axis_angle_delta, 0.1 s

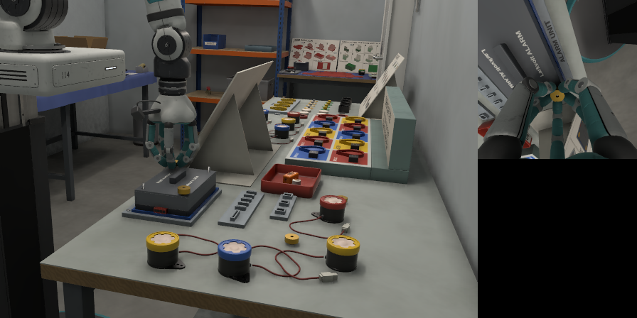R 370 31 872, 1 0 -100, -22 98 0, 20, tips 0 -18 146, 16 -6 145, 11 14 146, -10 15 145, -17 -5 145. Base. Camera 758 -904 1168, -24 93 -28, 97 26 4

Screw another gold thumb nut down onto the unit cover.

position: 0.0 0.0 0.1; rotation: 0.01 -0.01 -1.00 26.5; gripper: 0.5; thumb: 0.0 0.8 -0.4; index: -1.0 0.4 -0.6; middle: -0.9 -1.0 -0.7; ring: 0.7 -1.1 -0.7; little: 1.2 0.2 -0.6
